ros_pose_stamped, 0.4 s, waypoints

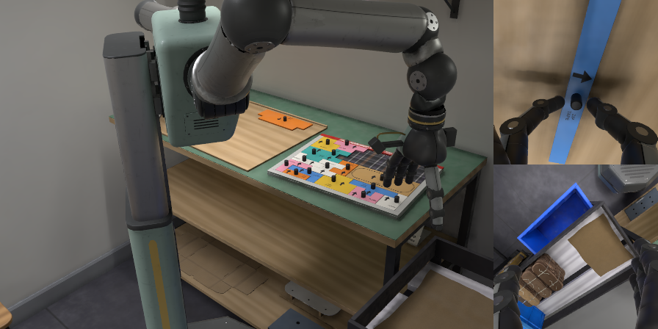R 382 -498 340, 0 0 -100, 0 100 0, 126, tips 0 -75 145, 23 74 147, 0 74 147, -23 74 147. L -2 825 35, 0 0 -100, 72 70 0, 25, tips 0 22 145, 23 -103 129, 0 -21 146, -23 -101 130. Base. Camera -60 -1249 873, 15 86 -48, 98 -20 -5
right_pose: {position: {x: 0.3821, y: -0.4983, z: 0.3398}, orientation: {x: 0.000, y: -1.000, z: 0.000, w: 0.001}}
right_gripper: {position: 0.1261}
right_thumb: {thumb_x: 0.0000, thumb_y: -0.0753, thumb_z: 0.1451}
right_index: {index_x: 0.0230, index_y: 0.0737, index_z: 0.1467}
right_middle: {middle_x: 0.0000, middle_y: 0.0737, middle_z: 0.1467}
right_ring: {ring_x: -0.0230, ring_y: 0.0737, ring_z: 0.1467}
left_pose: {position: {x: -0.0020, y: 0.8248, z: 0.0348}, orientation: {x: -0.389, y: -0.921, z: -0.001, w: 0.001}}
left_gripper: {position: 0.0252}
left_thumb: {thumb_x: 0.0000, thumb_y: 0.0223, thumb_z: 0.1451}
left_index: {index_x: 0.0230, index_y: -0.1027, index_z: 0.1290}
left_middle: {middle_x: 0.0000, middle_y: -0.0206, middle_z: 0.1463}
left_ring: {ring_x: -0.0230, ring_y: -0.1013, ring_z: 0.1304}
base: {forward: 0.0000, left: 0.0000, turn_left: 0.000}

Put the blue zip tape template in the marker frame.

right_pose: {position: {x: 0.3819, y: -0.4986, z: 0.3397}, orientation: {x: 0.000, y: -1.000, z: 0.000, w: 0.001}}
right_index: {index_x: 0.0230, index_y: 0.0736, index_z: 0.1468}
right_middle: {middle_x: 0.0000, middle_y: 0.0736, middle_z: 0.1468}
right_ring: {ring_x: -0.0230, ring_y: 0.0736, ring_z: 0.1468}
left_pose: {position: {x: -0.0022, y: 0.8248, z: 0.0352}, orientation: {x: -0.389, y: -0.921, z: -0.002, w: 0.001}}
left_gripper: {position: 0.0157}
left_thumb: {thumb_x: 0.0000, thumb_y: 0.0172, thumb_z: 0.1451}
left_index: {index_x: 0.0230, index_y: -0.1026, index_z: 0.1291}
left_middle: {middle_x: 0.0000, middle_y: -0.0166, middle_z: 0.1463}
left_ring: {ring_x: -0.0230, ring_y: -0.1028, ring_z: 0.1295}
base: {forward: 0.0001, left: -0.0001, turn_left: 0.000}
